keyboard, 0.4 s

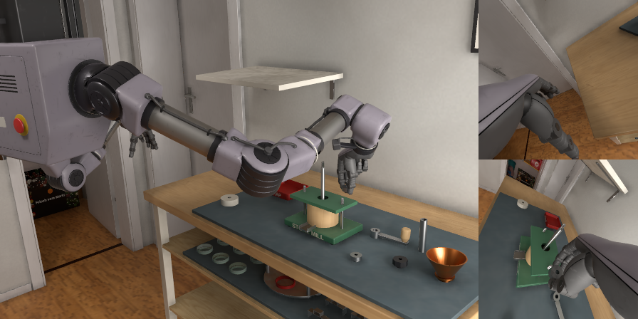R 264 466 1184, -1 100 0, -11 0 99, 22, tips 15 29 124, 22 66 125, 5 65 124, -12 43 56, -28 40 50. L -385 491 1716, 0 100 0, -57 0 -82, 96, tips 15 12 123, 26 -105 124, 5 -106 125, -16 -106 122, -40 -102 103. Base. Camera 641, -2 30 95, 100 5 0

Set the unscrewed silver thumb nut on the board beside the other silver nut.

R> d28 f78 s42 q1 x15
